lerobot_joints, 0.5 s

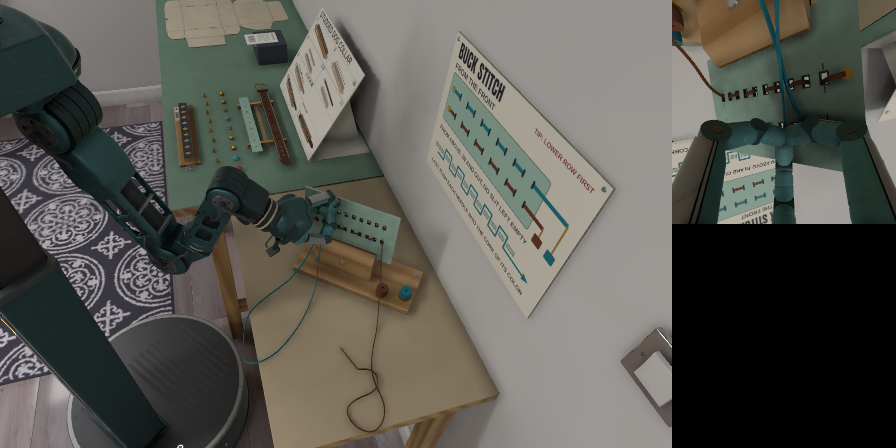R joints 67 18 135 6 -103 -79, 364 -382 190, 88 -28 -37, 46 69 56, 0, tips 0 -6 136, 7 4 137, -7 4 137. Torso joints 579. Base. Camera -194 -753 889, 56 37 -74, 59 -81 4
{"j1.pos": 67.4, "j2.pos": 18.0, "j3.pos": 134.6, "j4.pos": 6.0, "j5.pos": -103.2, "j6.pos": -79.2, "grip.pos": 0, "thumb_x.pos": 0.0, "thumb_y.pos": -6.5, "thumb_z.pos": 136.1, "index_x.pos": 7.0, "index_y.pos": 4.1, "index_z.pos": 136.6, "middle_x.pos": -6.7, "middle_y.pos": 3.9, "middle_z.pos": 137.0, "t1.pos": 578.9, "forward.pos": 0.0, "left.pos": 0.0, "turn_left.pos": 0.0}

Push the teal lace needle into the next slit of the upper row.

{"j1.pos": 67.3, "j2.pos": 18.0, "j3.pos": 134.6, "j4.pos": 5.9, "j5.pos": -103.1, "j6.pos": -79.1, "grip.pos": 10, "thumb_x.pos": 0.0, "thumb_y.pos": -15.2, "thumb_z.pos": 136.4, "index_x.pos": 14.1, "index_y.pos": 8.1, "index_z.pos": 136.3, "middle_x.pos": -13.9, "middle_y.pos": 8.0, "middle_z.pos": 136.7, "t1.pos": 578.9, "forward.pos": 0.0, "left.pos": 0.0, "turn_left.pos": 0.0}
